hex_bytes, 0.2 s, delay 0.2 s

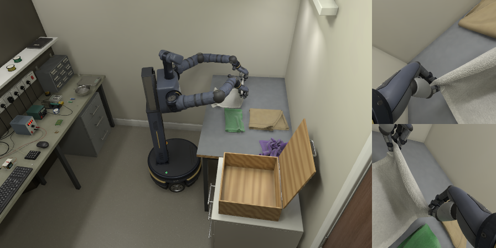R 381 1393 1871, 0 100 0, 95 0 30, 0, tips 15 38 125, 22 54 126, 4 54 127, -13 47 122, -27 49 109. L 426 1395 2106, 0 100 0, -98 0 19, 0, tips 16 -38 125, 21 -52 126, 5 -50 126, -12 -47 122, -28 -49 110. Base. Camera 1517, -4 67 74, 100 7 0

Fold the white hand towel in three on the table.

800800800800800800FEC8008008008008008008008008008008008008008008008007F87FF800800800FFF800800800800800800800800800800800800800800800800800800
